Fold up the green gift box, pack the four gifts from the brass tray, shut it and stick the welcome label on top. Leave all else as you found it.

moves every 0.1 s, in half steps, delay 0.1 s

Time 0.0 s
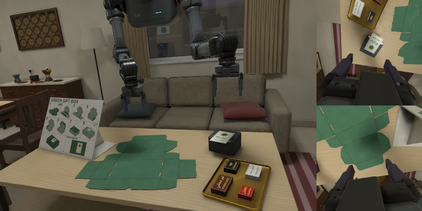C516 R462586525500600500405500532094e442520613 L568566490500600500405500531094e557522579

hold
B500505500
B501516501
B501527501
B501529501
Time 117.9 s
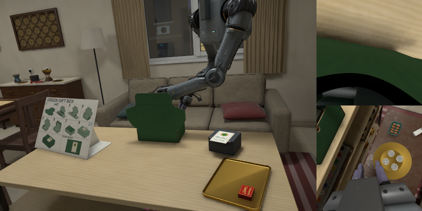C516 R522623609451586487476500597036e603552679 L478632547493598480406500533084e567554538

L500492500
L500452503
L503410503500500500496
L516400500501498502500
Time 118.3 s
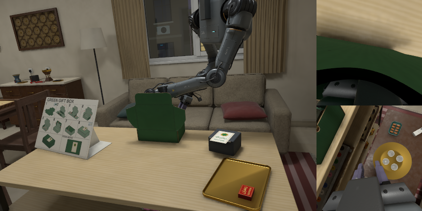C516 R522623609451586487476500597036e603552679 L478624547493598480406500533078e568555537

L536414496503496500496
L575448489506488500500
L607480480507482502497
L627498476510480502500
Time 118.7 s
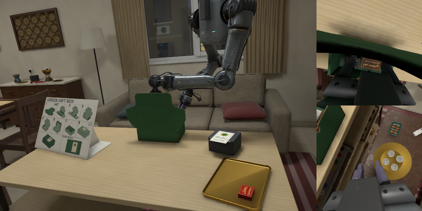C516 R522623609451586487476500597036e603552679 L490609546492598483404497527071e577558531

L631502475511478504500e638512480
L631502475510478505500
L630502473508478503500
L625502467510476502500
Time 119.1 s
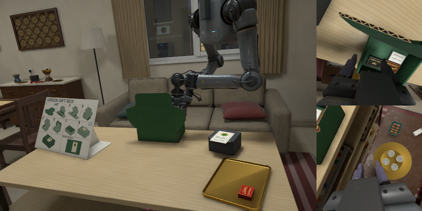C516 R522623609451586487476500597036e603552679 L518608540491599490401492511071e607560525

L617502461508474503500
L595502442503472503500
L573500419497468500500
L545500396493464498500
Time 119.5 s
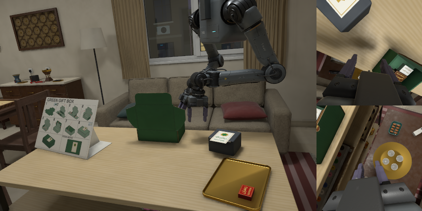C516 R523624609451586487476500597036e603552679 L542609529490599492401489489071e635554528

L527500377490460498500
L519502368487460498500
L516502365488460495500
L515502364490462495500
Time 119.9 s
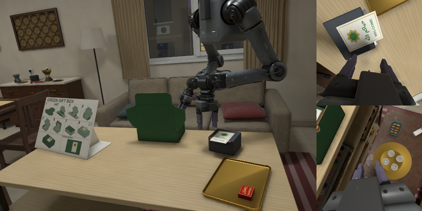C516 R523624609451586487476500597036e603552679 L550609498497598482410489458071e636554532

L515504364495468497500
L516508368499472496500
L513508371500474494500
L512506369502476493500
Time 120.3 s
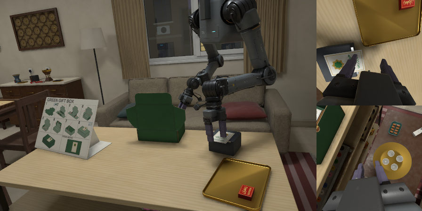C516 R522623609451586487476500597036e603552679 L553610472504598480420491440071e626558534

L513506368503476495500
L515508369503476495500
L513508371502476496500
L513506368502476496500
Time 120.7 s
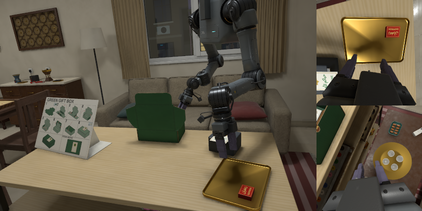C516 R522623609451586487476500597036e603552679 L557612443511598485433496426071e609559522

L513510371503476495500
L510522389502480496500
L507532415500484497500
L504526455
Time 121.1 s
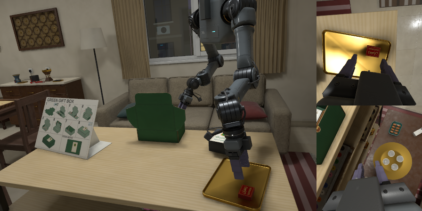C516 R522623609451586487476500597036e603552679 L561617416517598490447500415071e590551500

L498508486499498498500
hold
hold
hold
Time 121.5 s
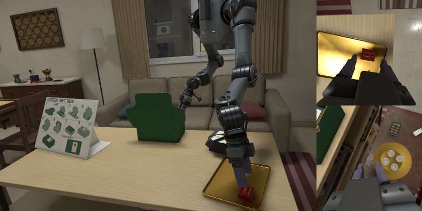C516 R522623609451586487476500597036e603552679 L561618414518598489448500414071e589550499

hold
L504532499500504500500
L507562499500506500500e490498498
L504566502e489494493
L502552499e487492490
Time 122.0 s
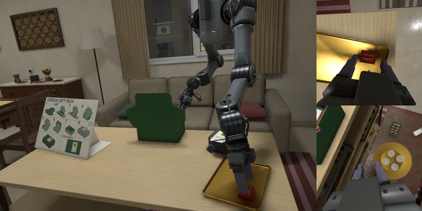C516 R522623609451586487476500597036e603552679 L562627414518598489446500416071e587549498

L500528497
hold
hold
L498500501500500500496
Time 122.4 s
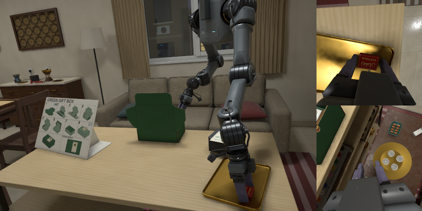C516 R522623609451586487476500597036e603552679 L562632413518598489446500416071e586548497

hold
hold
hold
L500500500500500500496
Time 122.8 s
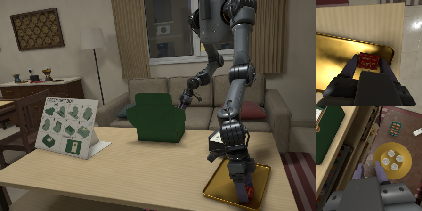C516 R522623609451586487476500597036e603552679 L561632414518598489446500416067e586548497

hold
L500500500500500500496
hold
L500500500500500500496
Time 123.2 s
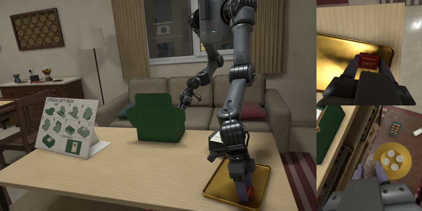C516 R522623609451586487476500597036e603552679 L561632414518598489446500416059e586548497

hold
L500500500500500500496
hold
L500500500500500500496
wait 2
L500452500
L500406506500502500500
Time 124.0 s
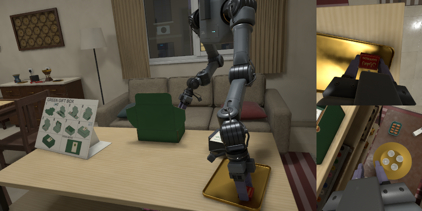C516 R522623609451586487476500597036e603552679 L561632414518598489446500416054e586548497

L498406525500506500500
L494432555501510502500
L487462590500516503500
L485482615500520503500
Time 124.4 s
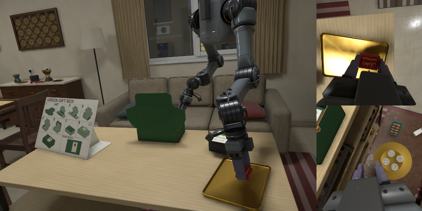C516 R522623609451586487476500597036e603552679 L561614419516598487442499418054e595553504

L484494629500524503500
L482496631500524503500
L481494632500524503500
L481494632500524503500
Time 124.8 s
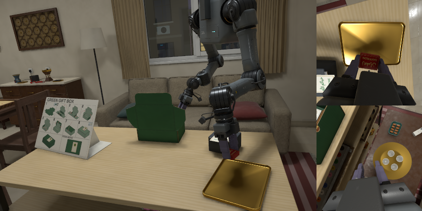C516 R522624609451586487476500597036e603552679 L557611446511598484429496429054e610559521

L481496632498524504500
L482496631498526504500
L481496632500528503500
L481496632503528503500
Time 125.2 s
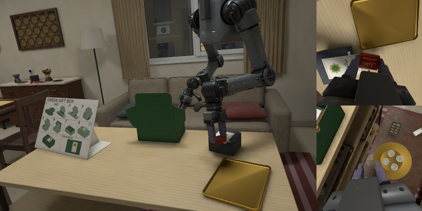C516 R522624609451586487476500597036e603552679 L552609478505598480416493446054e630556530

L482498633505532503500e545482501
L481498635508536503500
L479500636511538504500
L478500632513540502500
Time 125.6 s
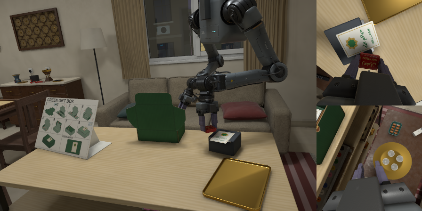C516 R522624609451586487476500597036e603552679 L548609504499598482407493465054e637553528

L468500622510540502500
L453500606506538500500
L428500582502536499500
L408500562497534497500
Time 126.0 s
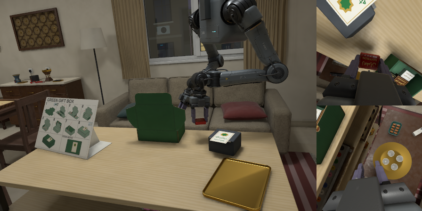C516 R523624609451586487476500597036e603552679 L541609530494599489400493494054e633554523

L393500547492532497500
L384500533489530496500
L382500525489528496500
L389504521490526498500
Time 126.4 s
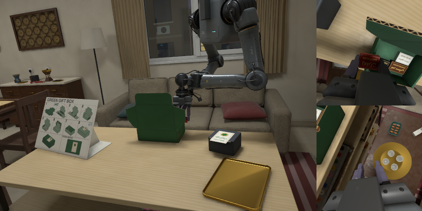C516 R522623609451586487476500597036e603552679 L519609541494599485402497519054e608559521

L416520498493520498500
L450536475496510498500
L479528476500504500500
hold
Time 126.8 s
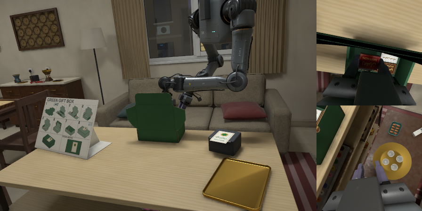C516 R522623609451586487476500597036e603552679 L500613541494598480406501533054e590560525

L500500500
hold
L500504497
L502530499
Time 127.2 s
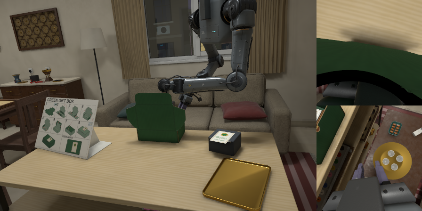C516 R522623609451586487476500597036e603552679 L499614540493598481406500534054e590560525

L500556500
L501562502
L500556500
L500546500
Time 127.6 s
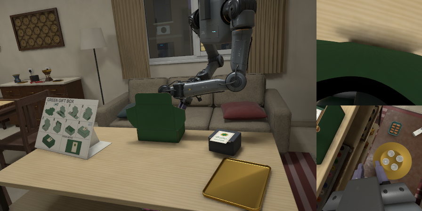C516 R522623609451586487476500597036e603552679 L499624539493598481406500533054e589560527

L500534500
L500518500
hold
L500500500
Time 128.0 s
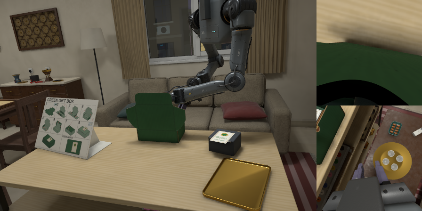C516 R522623609451586487476500597036e603552679 L499632539493598481406500533054e589560529

hold
L500500500500500500510
L500500500500500500508
hold
hold
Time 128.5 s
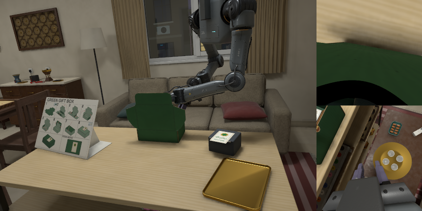C516 R522623609451586487476500597036e603552679 L499632539493598481406500533064e589560529

L500492500
L501454502
L503414503500500500496
L508406503497504500500
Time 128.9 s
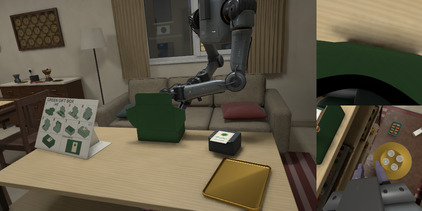C516 R522623609451586487476500597036e603552679 L499625540493598481406500533058e589560528

L517418501496512498496
L538446499492526497500
L558474498486540496496
L571492494483550496500
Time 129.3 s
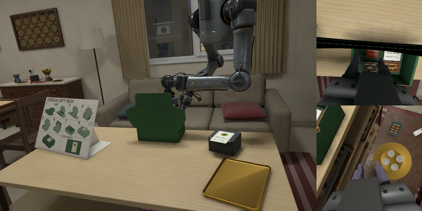C516 R522623609451586487476500597036e603552679 L505610540491597477412503547050e593559521

L576500493482554494496
L576502493482556494500
L574502495483556496496
L574502495483554496500
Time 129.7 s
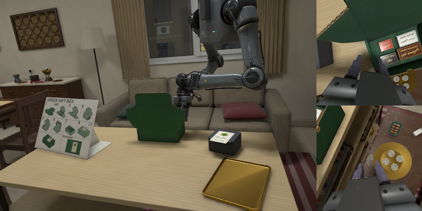C516 R522623609451586487476500597036e603552679 L522609539482594469439514578042e604554505

L568502497483550496496
L543502498489530496500
hold
hold
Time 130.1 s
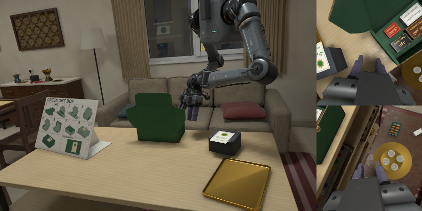C516 R522623609451586487476500597036e603552679 L534610538475591466464524590038e604543488

L498500501502500499500
hold
L500500500500500500497
hold
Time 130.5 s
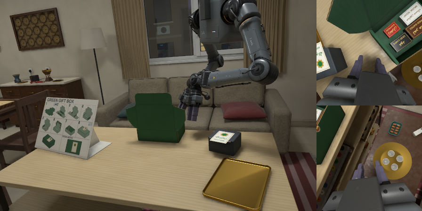C516 R522623609451586487476500597036e603552679 L534610538476591467464523590038e605544488

hold
hold
R500494500e500492500 L500494500e504496505
R500482500e500482500 L500482500e504484505
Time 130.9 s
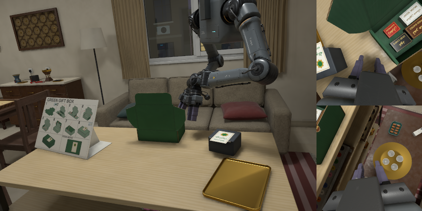C516 R522623609451586487476500597036e603552679 L534610538476591467464524590035e605544488

R500470500e500468500 L500470500e501470502
R500460500e500460500 L500460500e500460500
R500450500e500456500 L498450501e503458500
R500450500e502458499 L500448500e503458500
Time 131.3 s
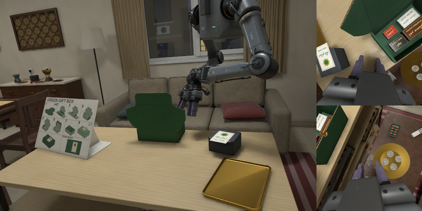C516 R522615609451586487476500597036e603546679 L534602538476591467464524590035e606538489

R500456500e502460499 L500456500e502460499
R500460500e500460500 L499460498e500462500
R500460500e500460500 L497460500e500460500
R500460500e500460500 L500460500e500460500
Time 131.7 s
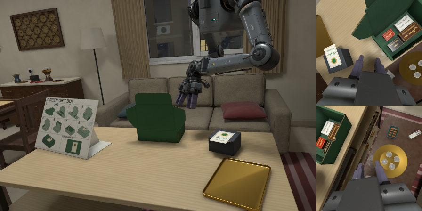C516 R522605609451586487476500597036e603537679 L534591538476591467464524590035e606529489

R500460500e500460500 L500460500e500460500
R500460500e500460500 L500460500e500460500
R500460500e500460500 L500462500e500460500
R500460500e500460500 L500462500e500460500
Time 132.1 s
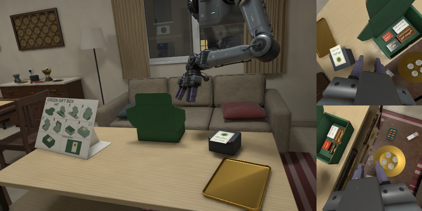C516 R522596609451586487476500597036e603528679 L534582538475591467464523590035e606520489

R500460500e500460500 L500460500e500460500
R500462500e500460500 L500460500e500460500
R500462500e500460500 L500462500e499460498
R500466500e497462500 L500468500e497460500
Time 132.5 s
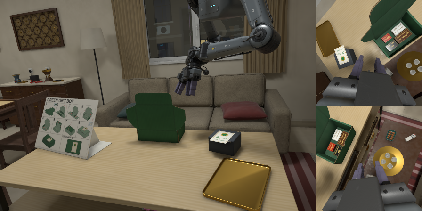C516 R522586609451586487476500597036e603517679 L534573538476591467464524590035e606509489

R500476500e497464500 L500476500e496462498
hold
R500498500 L500498500
hold
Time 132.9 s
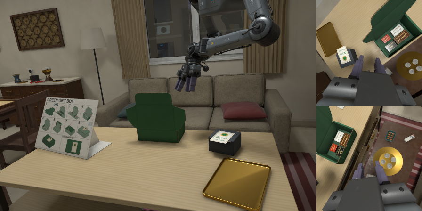C516 R522584609451586488476500597036e603512679 L533570538475591467464523590035e605504489

hold
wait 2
B501497504
B503493512
B507489521
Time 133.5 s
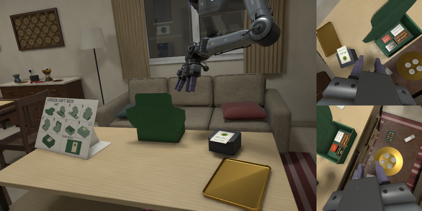C516 R522583609451586487475500597036e602512679 L534569538476591466464524590035e606504489

B510484531
B512479540
B515474548
B517471555
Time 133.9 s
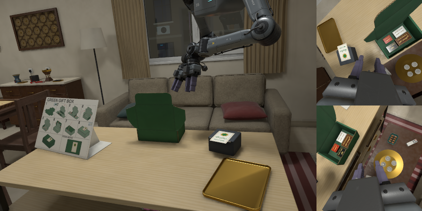C516 R516583608452586483467500594036e590512685 L534569538479591464456523587035e610504496

B520468562
B522465567
B523463572
B524462575
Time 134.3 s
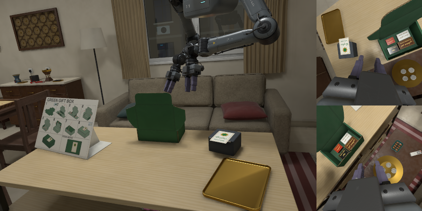C516 R502583603457586473447500585036e553512695 L535569539487591461438523575035e619504517

B525460577
B526459578
B526460579
B525461577
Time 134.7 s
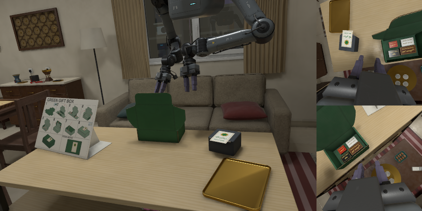C516 R490583596464586465430500572036e525512696 L535570540495591459424523561035e622504533

B524462574
B523464571
B521466566
B519469560
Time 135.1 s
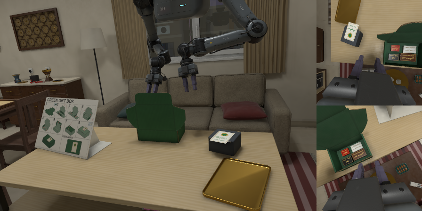C516 R478583583474586457414500552036e482512688 L536569541506591459411523539035e621504559

B517472553
B514476545
B512481537
B508486528
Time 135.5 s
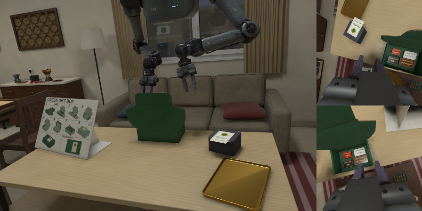C516 R472583575481586453408500539036e465512681 L536569541512591460406523526035e619504569

B503490519
B500495510
hold
hold
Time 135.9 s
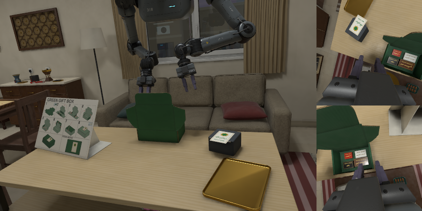C516 R471583572484586452406500533036e457512677 L537570542514591461405523520035e617504575

hold
hold
Re492502497
Re460508484
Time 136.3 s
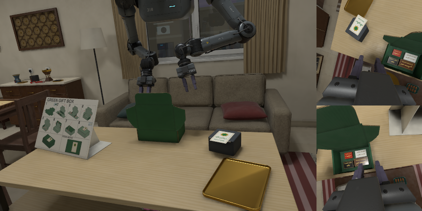C516 R471583572484586452406500533036e457512677 L537569542514591461405524520035e617504575

Re431512472
R499500498e421510462
Re423508456
Re429504453
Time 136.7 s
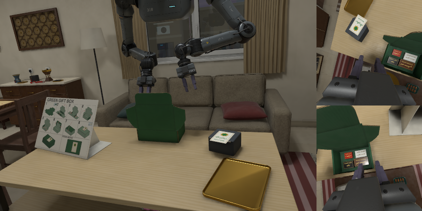C516 R471583572484586452406500533036e445514672 L537569542514591461405523520035e617504575

Re433502449
Re436500447
Re441496446
Re448494445
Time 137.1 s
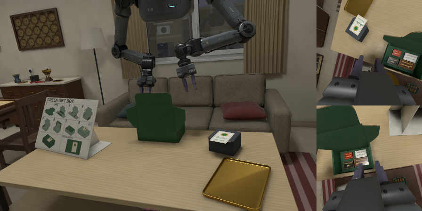C516 R471583572484586452406500533036e429515660 L537569542514591461405524520035e617504575

Re452492444
Re455490441
Re459488440
R496498498502496499500e460482447 L499500498500504500500
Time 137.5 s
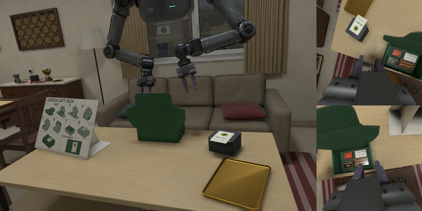C516 R471583572484586452406500533036e418513648 L537569542514591461405524520035e617504575

R482496491505480503500e440468472 L498506491502522499500
R466492484511462507500e427454504 L495512485505542496500
R458490481512454508500e434450530 L496516483506552498500
R457488484512452508500e449456538 L496516483506554498500
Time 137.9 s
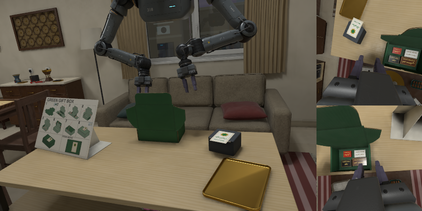C516 R467582570488588453402496519036e406506641 L536571540509591461410524536035e619503576

R460490484512450505500e462466532 L496516483505554496500
R456490482514450507500 L492514481506558498500
R455488481514446507500 L489514478509562498500
R458490478514444507500 L488516476509566498500
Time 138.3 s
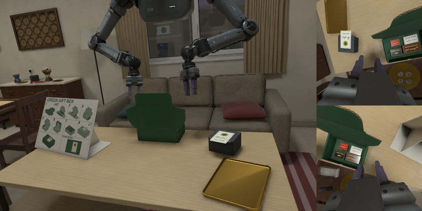C516 R457580566499591459402490481036e397499647 L535574536494593464434524571035e622502578

R460492471512440505500 L481514474511568501500
R472492461513434502500 L478508468514568501500e476496450
R487492454512432498500 L471504467517566504500
R500494448510432494500 L466500463518564506500
